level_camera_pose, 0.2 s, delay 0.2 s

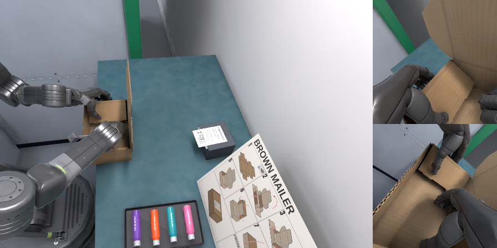R -205 794 509, 1 100 1, -11 -1 99, 80, tips 15 -1 124, 21 94 125, 4 95 125, -13 95 122, -28 95 107. L -260 754 640, 30 95 4, -32 14 -94, 63, tips 15 -6 124, 21 -86 125, 4 -81 125, -13 -82 122, -27 -82 111. Base. Camera 1671, 7 79 61, 100 -9 0
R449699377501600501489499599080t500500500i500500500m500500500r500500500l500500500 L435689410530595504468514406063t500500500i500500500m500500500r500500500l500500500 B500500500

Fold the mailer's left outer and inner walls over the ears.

R448701377500600501487499599065t495503500i500499500m501499501l500499501 L436693412530595504471513405057t500498500m500508500r500508500l499492498
